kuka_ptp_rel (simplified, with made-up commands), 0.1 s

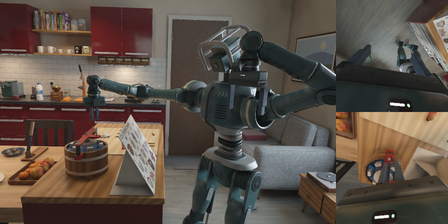R joints 87 52 -66 55 -104 106 94, 546 -479 248, 0 1 -100, -100 7 0, 14. L joints 155 67 -117 108 -56 115 -137, 323 339 424, 0 0 -100, 0 -100 0, 110. Torso joints 481. Base. Camera 987 837 564, -57 -80 -20, -82 58 3

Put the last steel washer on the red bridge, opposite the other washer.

R: PTP_REL {A1 -0.46, A2 -0.33, A3 -0.09, A4 -0.35, A5 -0.06, A6 -0.61, A7 -0.02}
R: GRIP(0.5)
L: PTP_REL {A1 -0.02, A2 0.02, A3 -0.01, A4 -0.03, A5 -0.03, A6 0.00, A7 -0.05}
